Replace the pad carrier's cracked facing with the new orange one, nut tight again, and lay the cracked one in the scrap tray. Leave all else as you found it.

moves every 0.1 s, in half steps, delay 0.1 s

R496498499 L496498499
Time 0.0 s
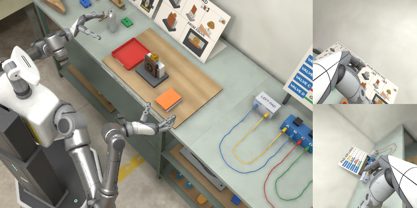C558 R507844456553509585584509447104t509490633i525612635m507613635r489613631e443896366 L434844576598517496491526404104t509510633i525388635m506387635r489387631e345911595

R496494499 L496494499
R497484500e500486500 L498484499e500486500
R498472499e500474500 L498472499e500474500
R497460498e502462501 L496458499e501462498
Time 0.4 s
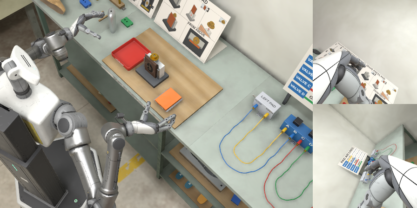C558 R507841456553509585584509447104t509490633i525612635m507613635r489613631e443892366 L435841576598517496491526404104t509510633i525388635m506387635r489387631e345907595

R496448499e506452499 L496450499e504454501
R497444500e507448500 L497444498e506448502
R498448499e504452501 L497450500e504452501
R497456498e500460500 L497458500e500460500
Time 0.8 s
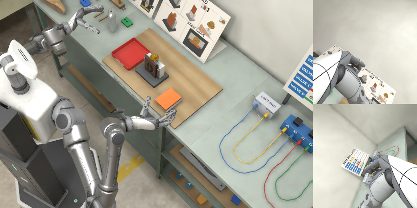C558 R507830456553509585584509447104t509490633i525612635m507613635r489613631e444882366 L434830576598517496491526404104t509510633i525388635m506387635r489387631e346897595

R496458499e498462499 L497460498e500460500
R496458499e500460500 L497458498e500460500
R496456499e500460500 L496456499e501458498
R497456498e499460502 L497456500e498460499
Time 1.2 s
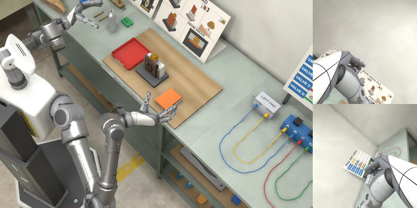C558 R507821456553509585584509447104t509490633i525612635m507613635r489613631e444873366 L434822576598517496491526404104t509510633i525388635m506387635r489387631e346888595

R498456499e499458502 L496456499e498458499
R497454500e500456500 L496454499e500456500
R496454499e500456500 L496454499e500456500
R496454499e500458500 L498456499e500458500
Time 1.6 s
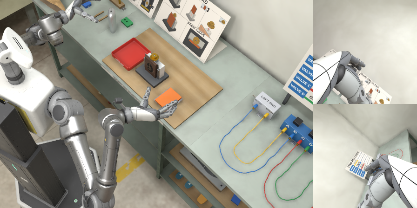C558 R507812456553509585584509447104t509490633i525612635m507613635r489613631e444864366 L434812577598517496491526404104t509510633i525388635m506387635r489387631e346879595

R497462498e494464501 L497462498e497462498
R497474498e493476500 L496474499e494474498
R496486499e497490500 L496486499e496488499
hold
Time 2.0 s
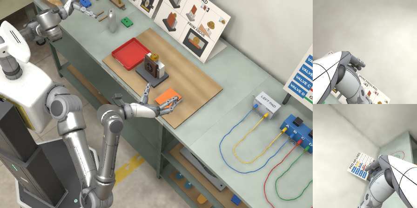C558 R507806455553509585584509447104t509490633i525612635m507613635r489613631e443858366 L434807576598517496491526404104t509510633i525388635m506387635r489387631e345873595

hold
hold
hold
hold
B501498493
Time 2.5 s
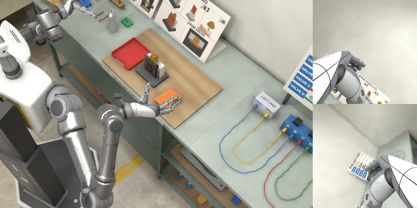C558 R507806456553509585584509447104t509490633i525612635m507613635r489613631e443858366 L434807576598517496491526404104t509510633i525388635m506387635r489387631e345873595

B504494481
B506489467
B508484454
B510480442
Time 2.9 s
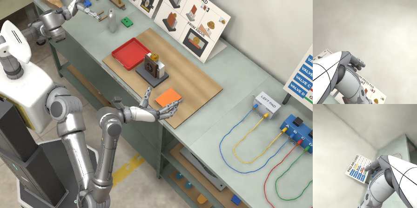C558 R509806445558509581580509441104t509490633i525612635m507613635r489613631e438858358 L445807571598517489484526405104t509510633i525388635m506387635r489387631e362873595

B512477433
B513475428
B513475426
B512475426
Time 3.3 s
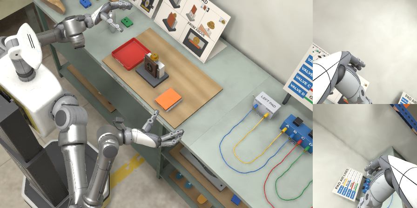C558 R512806413573509567567509426104t509490633i525612635m507613635r489613631e425858342 L475807549594517469466526410104t509510633i525388635m506387635r489387631e399873589

B512476430
B511478437
B509482447
B507486459
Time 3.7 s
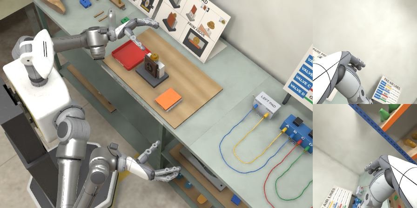C558 R509806381585509552551509414104t509490633i525612635m507613635r489613631e410858329 L499807521586517452449526418104t509510633i525388635m506387635r489387631e431873577

B505491473
B503496488
hold
hold
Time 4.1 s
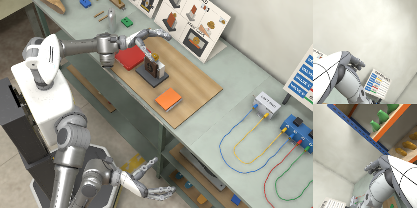C558 R506806370588509546545509411104t509490633i525612635m507613635r489613631e406858326 L506807511582517446443526422104t509510633i525388635m506387635r489387631e438873573

hold
hold
hold
Li499500500m500505500r500501500
